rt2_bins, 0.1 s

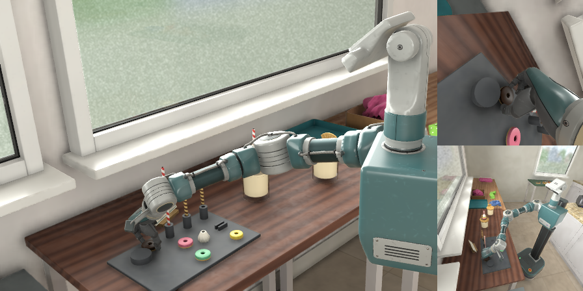R 711 -65 26, -7 -25 -97, 97 -26 0, 29, tips 15 16 124, 15 76 126, 6 44 74, -10 40 66, -21 39 59. Base. Camera -36 1010 816, 40 -84 -37, -91 -41 -6

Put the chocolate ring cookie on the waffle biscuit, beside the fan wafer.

0 128 128 130 128 128 128 184 128 128 128 128 128 128 128 128 128 128 128 127 128 128 128 128 128 128
